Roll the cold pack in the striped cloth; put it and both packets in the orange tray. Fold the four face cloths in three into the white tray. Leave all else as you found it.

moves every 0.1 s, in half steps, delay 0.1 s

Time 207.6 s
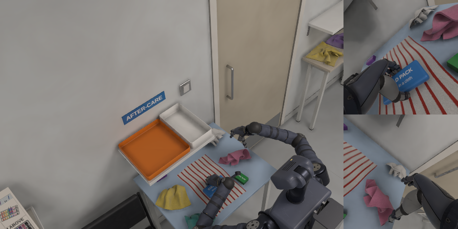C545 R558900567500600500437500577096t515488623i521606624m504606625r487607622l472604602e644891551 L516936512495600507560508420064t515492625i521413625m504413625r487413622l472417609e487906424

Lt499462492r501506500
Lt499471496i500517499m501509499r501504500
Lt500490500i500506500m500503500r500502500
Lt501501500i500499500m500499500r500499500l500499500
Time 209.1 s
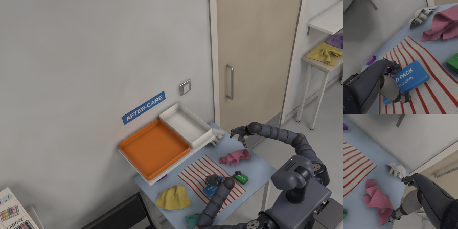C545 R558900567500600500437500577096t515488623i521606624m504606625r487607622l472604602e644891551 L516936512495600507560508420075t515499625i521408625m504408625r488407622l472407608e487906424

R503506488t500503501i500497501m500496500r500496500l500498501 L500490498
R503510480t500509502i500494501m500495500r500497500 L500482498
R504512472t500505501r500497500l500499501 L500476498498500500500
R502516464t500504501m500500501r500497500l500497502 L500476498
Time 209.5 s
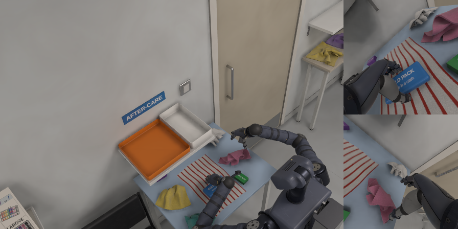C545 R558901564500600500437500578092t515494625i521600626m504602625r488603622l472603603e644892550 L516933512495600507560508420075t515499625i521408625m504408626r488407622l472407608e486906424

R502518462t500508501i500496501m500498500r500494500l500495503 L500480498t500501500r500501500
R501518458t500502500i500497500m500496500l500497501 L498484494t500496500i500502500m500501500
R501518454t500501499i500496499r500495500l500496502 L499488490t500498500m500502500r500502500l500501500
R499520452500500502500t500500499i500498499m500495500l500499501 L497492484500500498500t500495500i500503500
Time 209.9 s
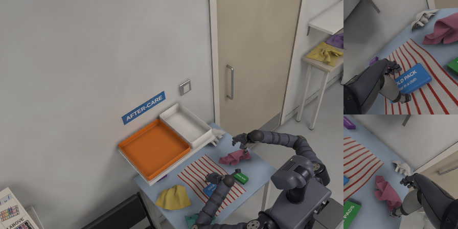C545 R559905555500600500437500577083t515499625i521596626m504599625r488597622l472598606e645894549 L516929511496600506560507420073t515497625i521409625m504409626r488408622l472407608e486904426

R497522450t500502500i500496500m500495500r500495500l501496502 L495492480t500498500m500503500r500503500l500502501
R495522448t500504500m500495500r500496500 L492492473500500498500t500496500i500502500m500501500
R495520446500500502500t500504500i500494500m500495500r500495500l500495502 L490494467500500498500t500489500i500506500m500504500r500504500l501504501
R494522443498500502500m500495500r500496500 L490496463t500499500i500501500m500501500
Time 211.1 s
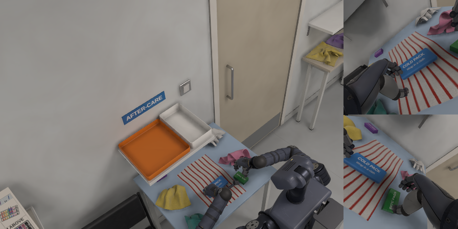C545 R555920521494600498437498578053t515511625i521579625m504580626r488580622l472581609e635908542 L512926489501600508560505420046t515482625i521423625m504420625r488421622l473420609e480901403

R485520453498500504500t500507500i500495500m500495500r500495500l500495500e475516486 L501506460500500496500t500496500i500505500m500505500r500505500l500505500
R485520453498498504500t500504500i500495500m500495500r500495500l500495500 L503508458500500496500i500504500m500504500r500504500l500504500
R487522457498498504500t500508500i500495500m500495500r500495500l500495500 L503512460500500494500t500501501i500503501m500507501r500505500l500505500
R488526461t500504500i500495500m500494500r500495500l500495500 L502516466i500503500l500504500
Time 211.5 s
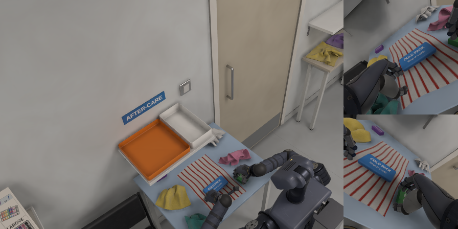C545 R551925511491600497437497577040t515518625i521573625m504574626r488573622l472575609e630912538 L512928481504600508560504420035t515477624i521428625m504425625r488428622l473426609e480899393

R490530465498500502500t500505500l500497500 L504520470500500496500m500505500
R496536474t500505499i500497500 L503524478t500495499i500503499m500501499
R499538482t500511498i500495499m500497499 L501526486t500491498i500505499m500502499
R501534490t500501500i500501500m499500500 L500526494t500501500i500500501m500502500
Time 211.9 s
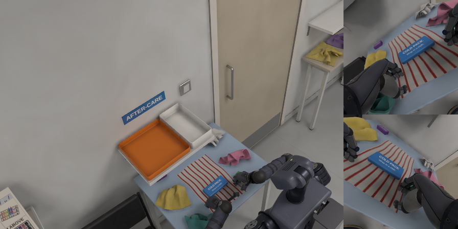C545 R550932504490599496437497577028t515525624i521568625m504568625r488569622l472571609e627917534 L513933475507599509560503420027t515473624i521432625m504430625r488431622l473429609e480897384

R500526496i500502500m500501500 L500524496i500498501
R500516498 L500514498t500505501
hold
hold
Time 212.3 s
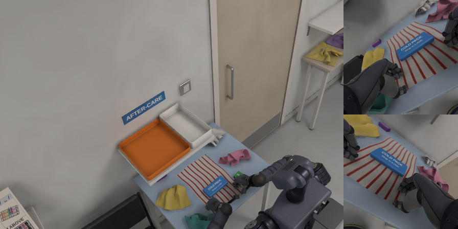C545 R550937503490599496437497577028t515525624i521569625m504569625r488569622l472571609e630919532 L513937474507599509560503420028t515475624i521431626m504432625r488431622l473429609e482898382

hold
R500502500 L500502502
R500506500 L500506502
R500510502 L500510502
R500510502 L500510502
R500512502 L498510500
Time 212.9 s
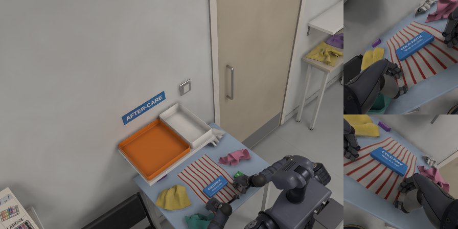C545 R550937503490599496437497577029t515525624i521569625m504569625r488569622l472571609e630920532 L513937475507599509560503420029t515475624i521431626m504432625r488431622l473429609e482899382

R500514502 L498512502
Rt499500500
hold
hold
R498510504t500503500i500499500r500495500l500495500 L496510502t501497500i500503500r500507500l500506500
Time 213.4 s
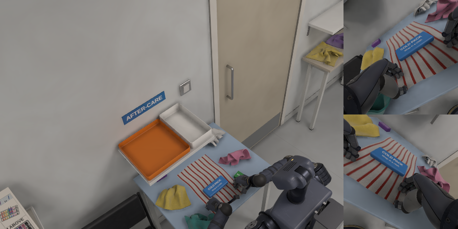C545 R550937503490599495437497577029t515525624i521569625m504569625r488569622l472571609e630920532 L513937475507599509560503420028t514475624i521431626m504432625r488431622l473429609e482899382

R496508506t501514497i500494499m500497499 L494508504t502488497i500507498m500503499
R496508508t502526492i500487497m500493498 L494506506t503476493i500513496m500506498l500505500
Rt503533486i500483494m500491497r500497500l500497500 L494506508t504467487i500517494m500509497
R498504504i499486495m500492498r500497500l500497500 L496504504i499513495m500508498r499501500l500502500
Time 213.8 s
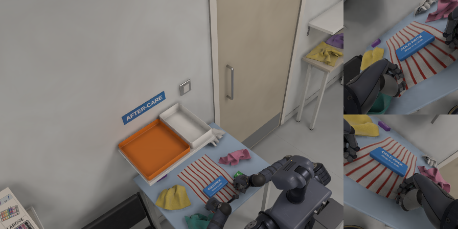C545 R549938504490599496437497577002t517544619i521559623m504564623r488563621l473566609e630920532 L512938475507599508560503420003t517458620i521442623m505436623r488438621l472435609e482899382

R498504504t502515493i499488496m500494499r500497500l500496500 L498502504t501488495i499508498m500506499r499501501l500503500
R498504504m500495499l500497500 L496502504i499510497m500504500r500502501l500504500
R498504506t502512494i500485495m500494499r499497501l500497500 L496502504t499515507i501496502m499497503
R496502506t502514493i500484494m500494499r499497501l500496500 L496502504t499513507i501499502m500499503r500501500l500503500
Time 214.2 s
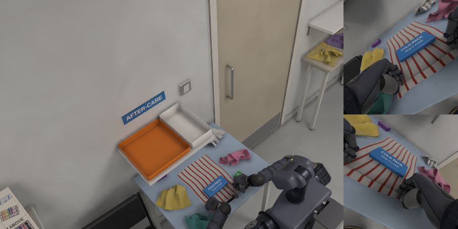C545 R548938505490599496437497577000t516550617i521559624m504559623r488559621l473562609e630919532 L511938476507599509560503420000t516451618i520442623m504443622r488442621l472439609e482899383

R498504506i499484494m500494498r500497501 L496504504m500500502
Rm501494498r500498500l500497500e502496506 L498504504i500502501m500500502
R500504502t502511495i498488495r500498500l500497500 Lt500495499i500502499m500499501r500503500l500503500
Rt502509497i499489496m501495499 Lt501487496i499506498m500501500r500504500l500504500
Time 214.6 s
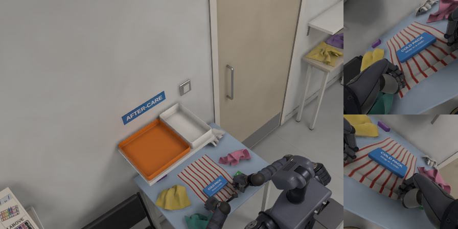C545 R548938505490599496437497577000t516552617i521556624m504557623r488555621l473558609e630919533 L511938477507599509560503420003t515461624i521442625m504444624r488443621l472441609e482899383

Rt502511495i499486495m500494498 Lt502481492i499509496m500503498
Rt503514492i499484493m500492497r500499500l500499500 Lt503475487i499513495m500506498
R500506502t503515492i499483493r500499500l500499500 L498504500t504474485i499515493m500506497
hold
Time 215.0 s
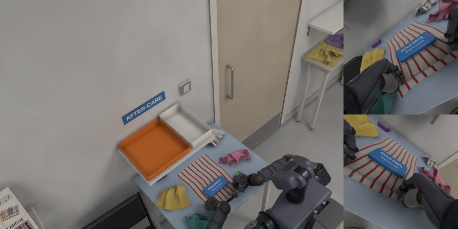C545 R548938505490599496437497577000t516553618i520557625m503557624r488554621l473556609e630919533 L511938477507599509560503420000t515451621i520444624m504447623r488447621l472445609e482900383

Rt503516491i500482492m501492497r500499500 Lt501508504i501501501m500499502r500502501l500503500
Rm501491497l500499500 Lt501506504i502502501m500501502r500504501l500505500
Rr500499500 Li502503500r500504500l500505500
Rt503516491i497483493 Lt500499501i500506500m500502501r500504500
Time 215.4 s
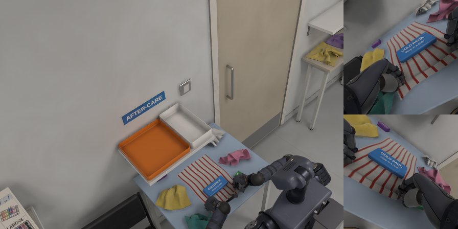C545 R548938505490599496437497577000t516553618i523556624m504556624r487553621l473555609e630919533 L511938477506599509560503420000t515455624i521444626m504448624r488450622l472449609e482899383

Rr500499500 Lt500498501m500503501
Li500507499m500503501
Rt503517491l500499500 Li500508498m500504501
R502504500i499481492 L500506498t501487496i499510497m500502499
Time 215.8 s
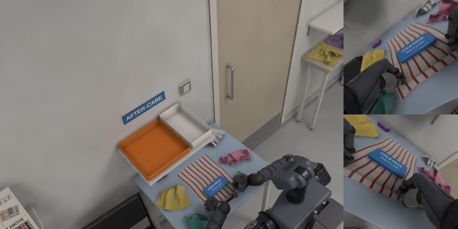C545 R548938506490599496437497577000t516553618i520557625m503556624r487552622l473554609e630919533 L511937477506599509560504420000t515456625i522446627m504450625r488453622l472451609e481899383

R500498502t503517490r500499500 L500498498t503472489i498516494m500505497e496492502
R500490504i501480491m501491496 L500490498t505461479i497522489m501508494
R498484504t504518490 L500488500t506462479i496523489
R498486502 L502492500t505467482m501509495
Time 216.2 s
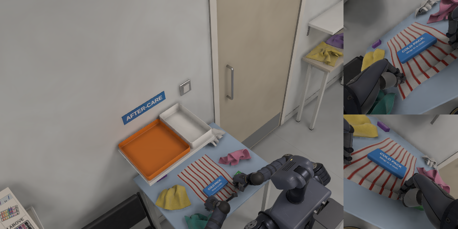C545 R548936506490599496437497577000t515553618i517558626m503556624r487551622l473553609e629918534 L511936477507599509560503420000t514449624i523448626m504450625r488453622l472451609e481898384

R498490502 Lt504479489i497516493m500506497r500498500l500498500
R498492502i502479491m502491496l500499500 L502496502t502495497i498508497m500502499r500496500l500497500
R498492504r500499500 Lt501516502i497492500m500491501r500490500l500488500
R498492504m501490496 L502498500t501511501i498496500m500498500r500496500l500496500
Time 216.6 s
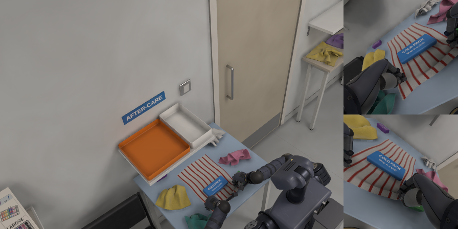C545 R547934506490599496437497577000t516553619i518558626m504556625r487551622l473553609e628917534 L511935477507599509560503420000t514449623i524450626m503449625r488450622l472448609e481898384

R498494502t503518489 Lt501518502i499491500m500492500r500492500l500493500
R500496500 L502498500t502510502i500497500m500497500r500497500l501498500
R500496502t504519489 L504498500t501512501i499490500m501490500r500492500l500493500
Lt500504500i499496500m501496500r500496500l500496500
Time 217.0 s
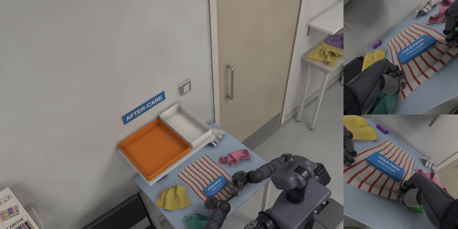C545 R547933507490599496437497577000t515553619i518558626m503555625r487550621l473553609e627917534 L511935477507599509560503420007t515464624i522442625m503442625r488442622l472440609e481898384

L504500500t500511500i499490500m501490500r500489500l500489500
R500500500 Lt500515500i500485500m500485500r500489500l499484500
Lr500490500l500487500
Ri502478491 Lr500491500l501492500
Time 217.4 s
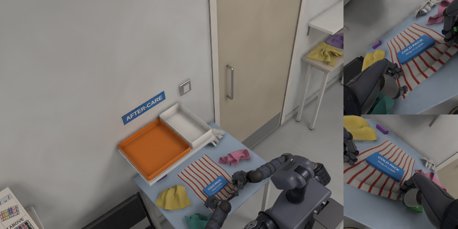C545 R547932507490599496437497577000t515553619i518558626m503556625r487550621l473553609e627917535 L512935477507599509560503420037t515479625i521427626m504427625r488429622l472425610e481899385

Ll501497500
hold
Rl500499500
L500504498500500502500
L500508498500500504500
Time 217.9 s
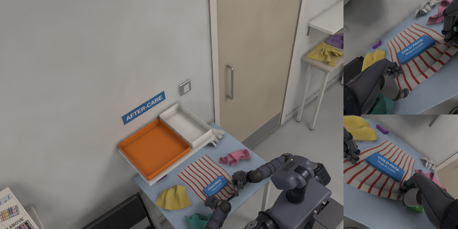C545 R547932507490599496437497577000t515553619i519558626m503555625r487550621l473552609e627917535 L512935477507599509560503420046t515483624i521423626m504422625r488422622l473420610e481899385

L502510500502500504500
L502512500502500504500
L502512500500500504500
L500510500500500504500t500498500i500502500m500501500r500502500
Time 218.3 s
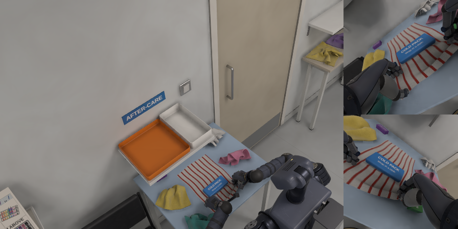C545 R547932507490599496437497577000t515553619i519558626m503555625r487550621l473552609e627917535 L512937477504599509560505420046t515483624i521423626m504422625r488422622l473420610e481900385

Lt500496500r500506500l500506500
L498508502t501490499i500504500m500502500r500505500
R498500500 L496508504t501481496i499508498m500504499
L494508504t502473493i499513497m500507498r500502500l500502500
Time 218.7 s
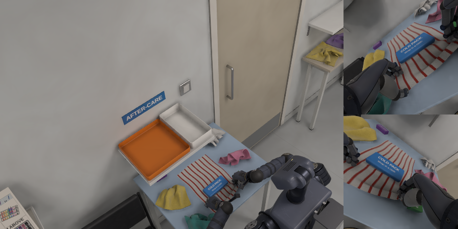C545 R547932507490599496437497577000t515553619i519558626m503555625r487550621l473552609e627917535 L512937477502600509560506420042t515481624i521425626m504424625r488427622l473425610e482900385

L496506504t502476493i500513497m500508498r500503500l500503500
L498502504t499511504i501496502m500498502r500501500l500501500
L498500504t498517506i500496503m500501502r500503500l500503500
L498500504t498514505i500498502m500502502r500504500l500504500
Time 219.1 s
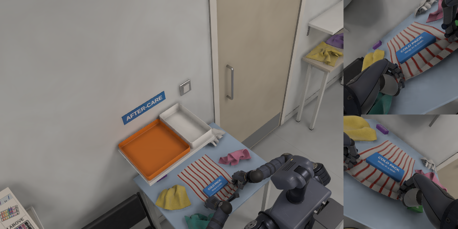C545 R547932507490599496437497577000t515553619i519558626m503555625r487550621l473552609e627917534 L511938478502600509560506420010t517458620i521436623m504431623r488430622l473428610e482901385

L498504504t499504502i500504500r500505500l500505500
Lt499501501i500505500m500505500r500505500l500505500
L498506502m500505500r500504500l500504500
L496506504t500501500i500501500m500501500r500504500l500504500
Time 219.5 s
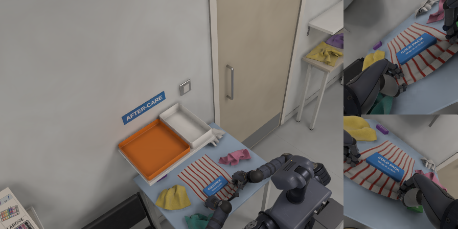C545 R547932507490599496437497577000t515553619i519558626m503555625r487550621l473552609e627917534 L511937479502600509560506420019t515468624i521436626m504433625r488435622l472433610e481901386

L496506504t501490497i500506498m500502499r500505500l500505500
L496506504t502479493i500511496m500504498
L496506506t502475491i499513496m500506498
Lt503475488i499513495m500507498
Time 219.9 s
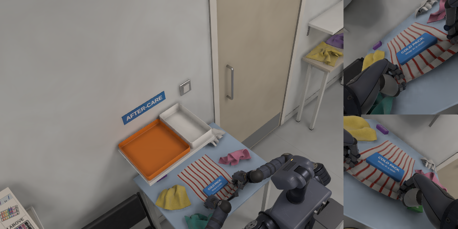C545 R547932507490599496437497577000t515553619i519558626m503555625r487550621l473552609e627917534 L510938479502600509560506420004t516460621i521443624m504437624r488441622l472439610e481901386

L500502502t502482491i499512495m500506498r500501500l500501500
Li499514494m500506498r500502500l500503500
Lt503484492i499515494r500503500
L498502500t504483491i500516493m501507498l500503500
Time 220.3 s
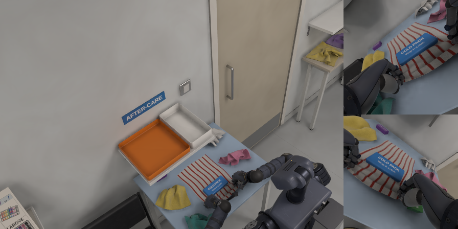C545 R547932507490599496437497577000t515553619i519558626m503555625r487550621l473552609e627917534 L510938480502600509560506420000t515449618i520444624m503442623r488443622l472440610e482901387

Lr500502500
Rm502490495r500499500 L498502500i500517493r500502500l500502500
Lt503483491m501507498
Li498518493
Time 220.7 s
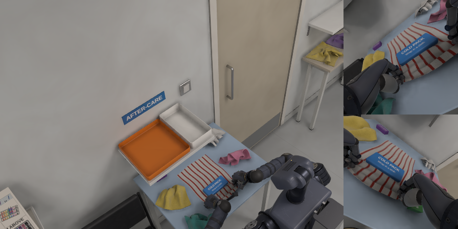C545 R547932507490599496437497577000t516552619i519558626m503555625r487550622l473552609e627917534 L510938480502600509560506420000t516449618i521444624m504442624r488445622l472444610e482901387

Lt503482490m500508497r500501500l500501500
hold
Li501520492r500501500l500501500
Lt504481489
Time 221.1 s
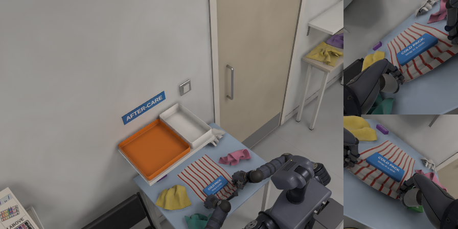C545 R547932507490599496437497577000t516552619i519558626m504556625r487550621l473552609e627917534 L510938480502600510560506420000t515449619i518443625m503443624r488447622l472445610e481901387

Lr500501500
Li503520491m502508497l500501500
Lt504480489
hold
hold
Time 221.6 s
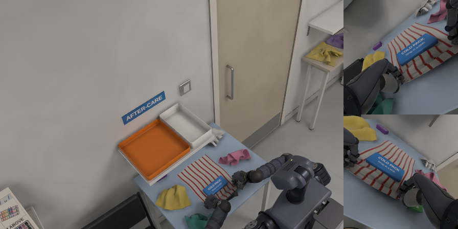C545 R547932507490599496437497577000t516552619i519558626m504556625r487550621l473552609e627917534 L510938480502600510560506420000t515450619i518444625m504443624r488448622l472446610e481901387

Lr500501500
hold
hold
hold
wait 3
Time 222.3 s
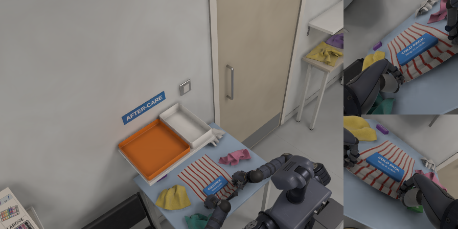C545 R547932507490599496437497577000t516552619i519558626m504556625r487550621l473552609e627917534 L510938480502600509560506420000t515450619i518443625m504443624r488449622l472446610e481901387

hold
R500498502 L500498500
R498496504 L500490500
R496492506498500500500 L498478502498500496500
R494488506496500498500 L498468504496500494500
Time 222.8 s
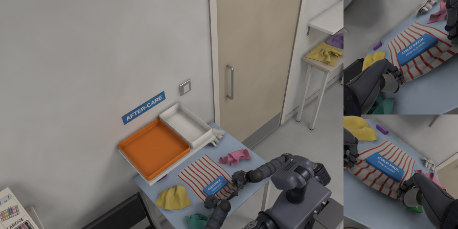C545 R546932507490599496437497577000t516552619i519558626m504556625r487550621l473552609e627916535 L510937480502600509560506420000t516449619i518443625m504443625r488449622l472446610e481901387

R493484510496500498500 L496466506496500494500i502521491
R491482513496500498500 L493466510494500494500
R487480517494500496500 L489468515492500494500
R485478521492500494500 L485470521493500492500m500509496
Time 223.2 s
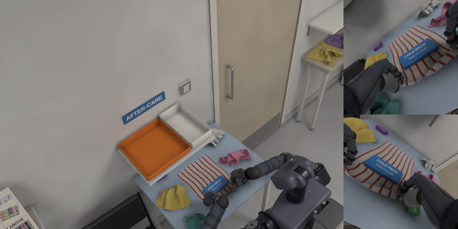C545 R545929509492599493437500577000t516552619i519558626m504556625r487550621l473552609e625915535 L509930481507600506560501420000t516449619i517443625m504443625r488449622l472446610e479898390

R485478523492500494500 L482474525493500492500
R482482525492500494500 L480478527491500491500t504479488l501501500
R478486529491500491500e483478511 L480484529489500491500e494486536
R478490531489500491500e485468517 L478490531489500491500
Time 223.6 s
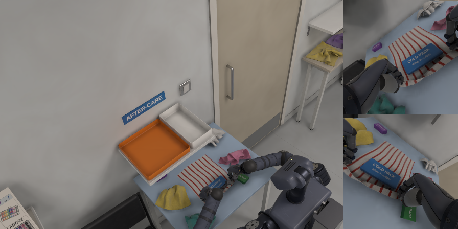C545 R541924514497599487437508577000t516552619i519558626m504556625r487550621l473552609e621912537 L505924486513599500560492421000t515450619i517443625m503444625r488449622l472446610e478896397

R478494531487500491500e489462521 L476494531487500491500
R478498533487500491500e487468515 L476496531487500491500
R478502533489500491500 L478502531489500491500
R478508529491500491500 L480510529491500491500
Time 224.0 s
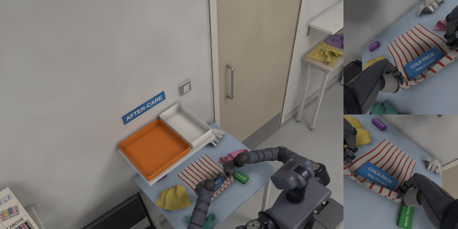C545 R536923520504597478438520576000t516552619i519558626m504556625r487550621l473552609e618905540 L500923492520597490559480422000t515449619i517443626m503444625r488449622l473447610e477894405

R480514525492502494500 L480514525492500494500
R485516519492500496500 L483516521492500496500
R491514513494500496500 L491514515494500496500
R493510510 L495510510
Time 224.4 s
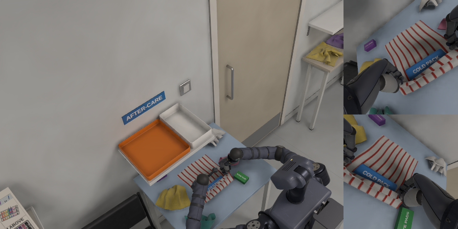C545 R532925525510595471439529574000t516552619i519558626m504556625r487550621l473552609e615904540 L496925498526595483558471424000t515449619i517443626m503444625r488449622l473447610e478894411

hold
R500500500
hold
hold
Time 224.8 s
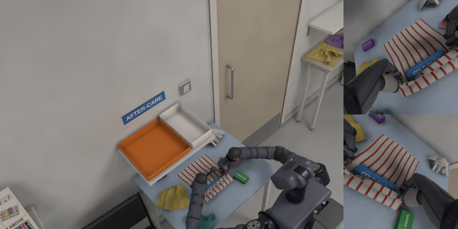C545 R531927527511595470440530574000t516552619i519558626m504556625r487550621l473552609e615903540 L496927499527595482557469424000t515449619i517443626m503444625r488449622l473447610e478895413

hold
hold
hold
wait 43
R500500500 L500500500498500500500
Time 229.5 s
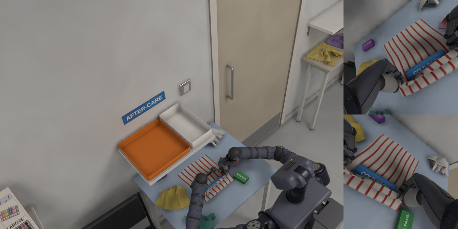C545 R532927527511595470440530574000t516552619i519558626m504556625r487550621l473552609e615904540 L496927499527595482557470424000t515449619i517443626m503444625r488449622l473447610e478895412

R498502504496500498500 L496502504496500498500
R494506508494500496500 L494504508496500498500
R491508511492500496500 L491508511494500496500
R489510511492500494500 L489512515490500493500
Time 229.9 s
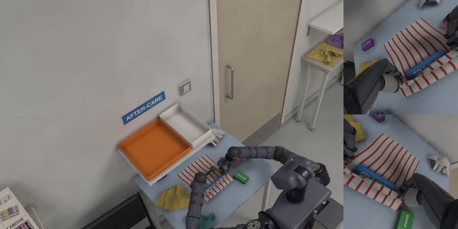C545 R531927527512594468440533573000t516552619i519558626m504556625r487550621l473552609e614903540 L495927499528594480557467425000t515449619i517443626m503444625r488449622l473447610e478895414

R489514513490500493500 L489514515490500493500
R489514515490500493500 L489514513490500493500
R491512511492500494500 L491512509492500494500
R494508508496500496500 L496508508494500496500
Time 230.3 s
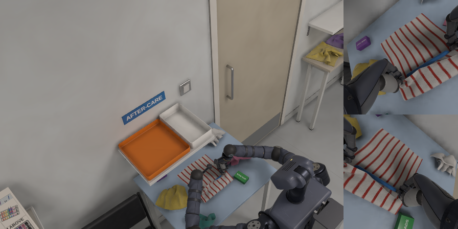C545 R529930530517591461442541571000t516552619i519558626m504556625r487550621l473552609e611903539 L493930502533591474555459427000t515449619i517443626m503444625r488449622l473447610e479895419

L498504504
hold
R500500500 L500500500
hold
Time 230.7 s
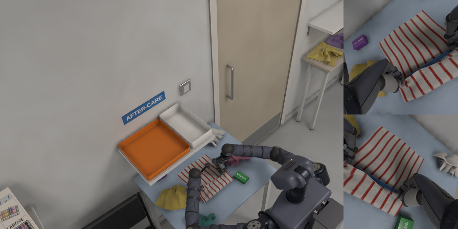C545 R528931531519590460443543570000t516552619i519558626m504556625r487550621l473552609e610902539 L492931503535589471554456428000t515449619i517443626m503444625r488449622l473447610e480895421

hold
Rt502515492i501481492m500491496r500501500l500501500 Lt503484492i503520492m501507497l500499500
Rt500501500i501488496m500496498r500504500l500504500 Lt501498499i503512495m501503498r500497500l499496500
R500500502t499486505i501498499m500502500r500508500l500507500 L500500502t500512504i502502499m501499500r500493500l500495500
Rt499485505i500499499m500501500 L498500502502500500500t500514505i501500500l500495500
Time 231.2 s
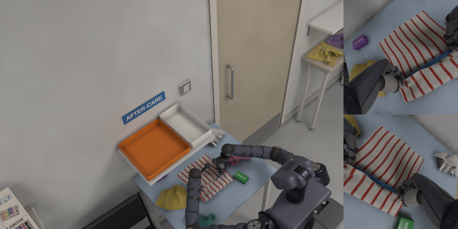C545 R528931531519590460443543570000t516552619i521558626m504555625r487552621l473554609e610902539 L492931503535589471554456428000t516450620i520443626m504444625r488447622l472445610e480895421

R498498502t499478505i500503499m500506500r500508500l500506500 L498498502t500519505i501496500m500495501r500493500l500494500
R498498504502500502500t500490502i500502500m500502500r500502500l500503500 L498498502502500502500t500509502i501498500m500498500r500498500l500497500
R496498504t500492500i500506500m500506500r500506500l500507500 L498498506502500502500t500507500i501494500m500494500r500495500l500493500
R498498506502500502500t500499500i500502500m500502500r500502500l500503500 L498498506502500502500t500499500i500498500m500499500r500499500l500498500
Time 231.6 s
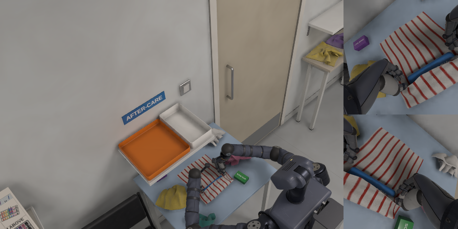C545 R527931532518590461443542570012t515532625i521559625m504560625r487560621l473561609e610902539 L491931504534590473555458428012t515468625i521441625m504440625r488440622l473439610e480895421

R496498506504500502500t500496500i500506500m500506500r500506500l500507500 L496498506502500502500t500504500i500493500m500494500r500494500l500494500
R496498508504500502500t500499500i500502500m500502500r500502500l500502500 L494498506504500502500t500501500i500498500m500499500r500498500l500499500
R494496508504500502500t500495500i500506500m500506500r500506500l500506500 L494496508504500502500t500507500i500494500m500494500r500493500l500493500
R494496508504500504500t500499500i500502500m500501500r500501500l500501500 L494496508504500502500t500501500i500499500m500499500r500499500l500499500
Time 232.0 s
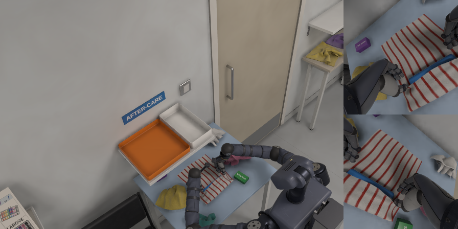C545 R526931533517591463442540571020t515529624i521564625m504565625r487565621l473567609e610902539 L490931505532591475555460427019t515470625i521436625m504436625r488435622l473434610e480895421

R494496508506500504500t500494500i500507500m500506500r500506500l500506500 L493496510506500504500t500507500i500494500m500493500r500494500l500493500
R491496511508500504500t500498500i500501500m500501500r500501500l500501500 L491496511508500506500t500501500i500499500m500499500r500499500l500499500
R489494517509500509500t500493500i500506500m500507500r500507500l500507500 L487494515509500509500t500507500i500493500m500493500r500493500l500493499
R485492521513500511500t500498500i500501500m500501500r500501500l500501500 L485492521513500509500t500501500i500499500m500499500r500499500l500500499
